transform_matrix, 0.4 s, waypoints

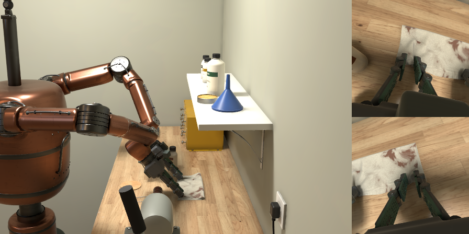R 682 -134 26, 64 0 -76, -1 -100 0, 20. L 683 32 26, 64 0 -76, -1 -100 0, 21. Camera 649 -1678 811, 1 96 -28, 100 -2 -1
right matrix: 0.765 -0.009 0.644 0.682 -0.009 -1.000 -0.004 -0.134 0.644 -0.003 -0.765 0.026; gripper: 0.020
left matrix: 0.765 -0.009 0.644 0.683 -0.008 -1.000 -0.004 0.032 0.644 -0.002 -0.765 0.026; gripper: 0.021

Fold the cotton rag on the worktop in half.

right matrix: 0.766 -0.009 0.643 0.681 -0.004 -1.000 -0.009 -0.149 0.643 0.004 -0.766 0.023; gripper: 0.033
left matrix: 0.765 -0.009 0.644 0.683 -0.009 -1.000 -0.004 0.046 0.644 -0.002 -0.765 0.024; gripper: 0.034
